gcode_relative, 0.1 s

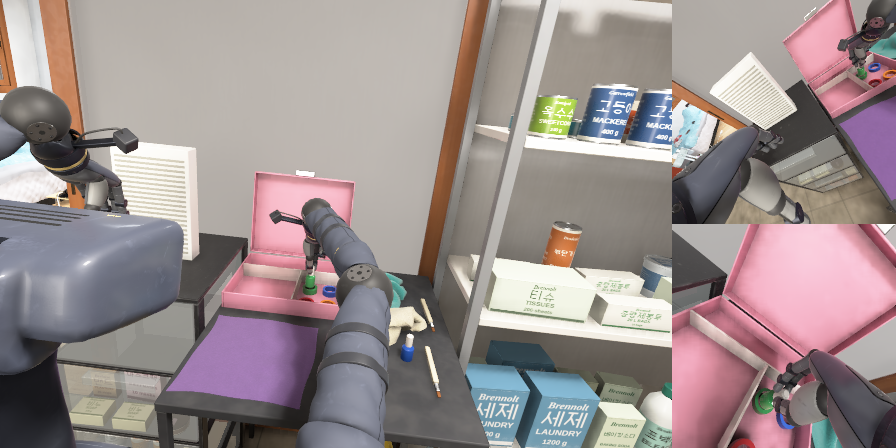R 785 -227 82, 0 0 -100, 99 -14 0, 5, tips 15 37 124, 24 55 125, 6 60 126, -10 43 56, -22 42 50. L 483 147 287, 0 0 -100, -100 0 0, 96, tips 15 12 123, 21 -106 124, 4 -106 125, -13 -107 122, -28 -104 102. Base. Camera -154 -187 545, 94 -10 -33, -7 -99 9

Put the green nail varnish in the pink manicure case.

T1 G91 G1 X0.8 Y-0.7 Z-2.0 A0.0 B0.0 C0.0 S0.0
T1 M100 (middle) -0.6 -1.4 -1.1
